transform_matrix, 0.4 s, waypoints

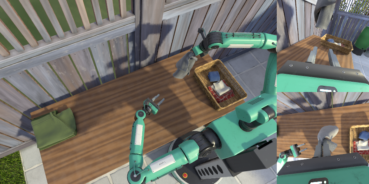R 551 50 1347, 33 17 -93, 12 -98 -14, 4. L 471 280 1077, 33 -93 -14, -94 -34 1, 36. Base. Camera 46 667 2326, 39 -19 -90, -43 -90 1
right matrix: 0.936 0.115 0.331 0.551 0.061 -0.984 0.169 0.050 0.345 -0.138 -0.928 1.347; gripper: 0.004
left matrix: 0.056 -0.941 0.335 0.471 -0.133 -0.340 -0.931 0.280 0.990 0.008 -0.144 1.077; gripper: 0.036
base: 0.000 0.000 0.000

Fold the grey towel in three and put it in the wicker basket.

right matrix: 0.935 -0.129 0.330 0.551 -0.191 -0.968 0.162 0.049 0.298 -0.214 -0.930 1.347; gripper: 0.002
left matrix: 0.049 -0.923 0.381 0.472 -0.113 -0.384 -0.917 0.263 0.992 0.002 -0.123 1.078
